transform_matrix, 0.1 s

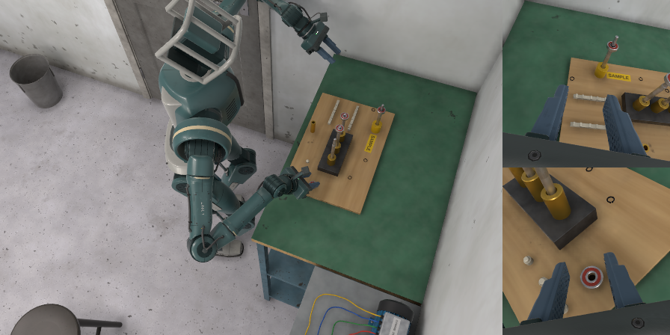R 401 -199 67, 63 44 -64, 58 -82 0, 39. L 487 200 265, 72 -36 -59, -45 -89 -1, 39. Base. Camera 291 -1004 1601, -6 49 -87, 100 2 -6
right matrix: 0.523 0.578 0.626 0.401 0.371 -0.816 0.444 -0.199 0.767 0.000 -0.641 0.067; gripper: 0.039
left matrix: 0.524 -0.448 0.724 0.487 -0.268 -0.894 -0.359 0.200 0.808 -0.005 -0.589 0.265; gripper: 0.039
base: 0.000 0.000 0.000

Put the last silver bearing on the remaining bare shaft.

right matrix: 0.524 0.578 0.625 0.402 0.371 -0.816 0.444 -0.199 0.767 -0.001 -0.642 0.063
